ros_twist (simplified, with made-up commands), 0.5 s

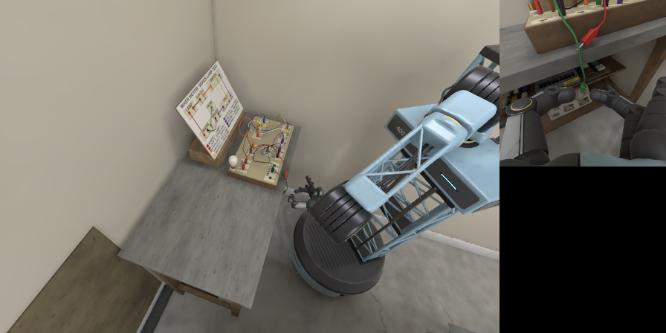R 395 -172 751, 55 -77 -34, -84 -52 -17, 22, tips 0 -24 158, 30 125 157, 0 22 160, -30 125 157. Base. Camera 820 333 1732, -20 -58 -79, -96 26 6

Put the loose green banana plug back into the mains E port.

twist: {linear: {x: 0.000, y: 0.000, z: -0.034}, angular: {x: 0.00, y: 0.00, z: 0.00}}
gripper: {position: 0.023}
thumb: {thumb_x: 0.000, thumb_y: 0.000, thumb_z: 0.000}
index: {index_x: 0.000, index_y: 0.000, index_z: 0.000}
middle: {middle_x: 0.000, middle_y: 0.000, middle_z: 0.000}
ring: {ring_x: 0.000, ring_y: 0.000, ring_z: 0.000}
cmd_vel: {linear: {x: 0.000, y: 0.000}, angular: {z: 0.000}}
